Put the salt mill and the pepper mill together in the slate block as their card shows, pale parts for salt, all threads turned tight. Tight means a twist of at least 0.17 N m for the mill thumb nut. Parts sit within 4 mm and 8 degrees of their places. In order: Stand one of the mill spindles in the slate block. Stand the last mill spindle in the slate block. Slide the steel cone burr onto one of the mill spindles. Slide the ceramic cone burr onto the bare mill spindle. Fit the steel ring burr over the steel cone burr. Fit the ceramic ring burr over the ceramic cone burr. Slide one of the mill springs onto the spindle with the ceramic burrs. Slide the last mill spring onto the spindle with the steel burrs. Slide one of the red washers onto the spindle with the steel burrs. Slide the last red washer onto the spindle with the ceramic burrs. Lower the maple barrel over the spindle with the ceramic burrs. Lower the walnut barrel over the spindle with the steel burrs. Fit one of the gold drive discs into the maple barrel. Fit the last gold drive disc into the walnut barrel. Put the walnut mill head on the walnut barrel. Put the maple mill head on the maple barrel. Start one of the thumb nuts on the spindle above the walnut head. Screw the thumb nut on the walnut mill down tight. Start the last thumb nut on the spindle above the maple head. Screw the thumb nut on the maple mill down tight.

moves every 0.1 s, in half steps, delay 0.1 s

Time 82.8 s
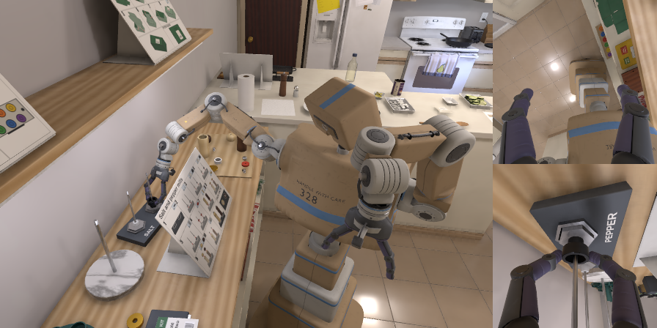C534 R399703490470584455583500444035t500475646i500527646e468620544 L561635361500600500416500555126t500575646i500426647e609577396

R502518501
R502510501
hold
hold
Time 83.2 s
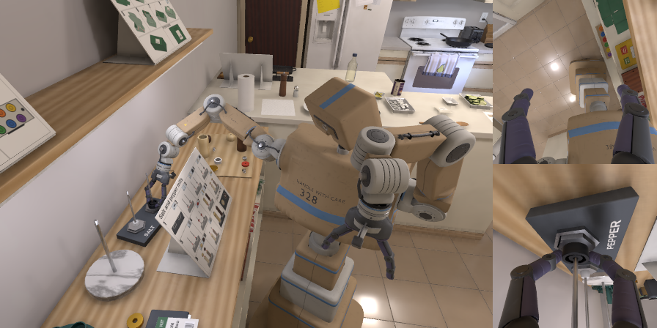C534 R399707490469584455583500444035t500475646i500527646e467622543 L561635361500600500416500555126t500575646i500426647e609577396

Rt500510497i500485496
Rt500503499i500495499
Rt500499500i500501500
R504496502t500497500i500503500
R509492510t500495500i500505500
R518486520t500492500i500507500
R528476537i500505500
R537468552
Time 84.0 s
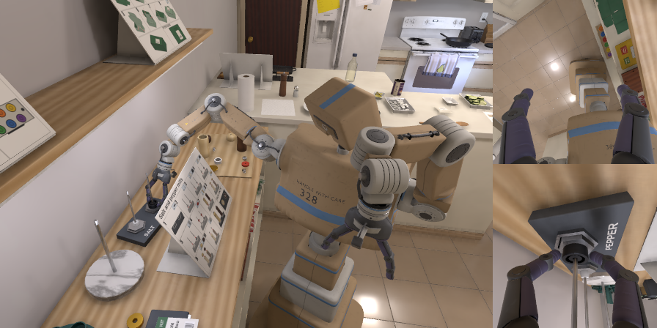C534 R400706492469584455583500444047t500468646i500532646e468620544 L561635361500600500416500555126t500575646i500426647e608577396

R549466570500498500500t500499500
R555472581501496498500
R558482591503492497500
R561494594503488497500
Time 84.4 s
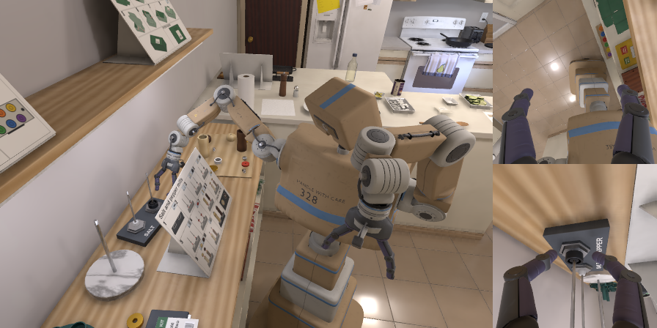C534 R409701504470584455583500445053t500465646i500535646e479613550 L561635361500600500416500555126t500575646i500426647e608577396

R559500593503484497500
R559500593506482496500
R559500593508480497500
R558500595508480497500
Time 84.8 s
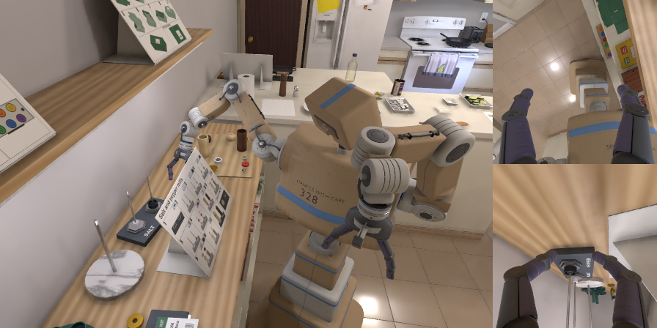C534 R420700523476586455588500453053t500465646i500535646e489609553 L561635362500600500416500555126t500575646i500426647e608577396

R558500595509478495500
R559502593509478495500
R559502593508478497500
R559502593508478497500
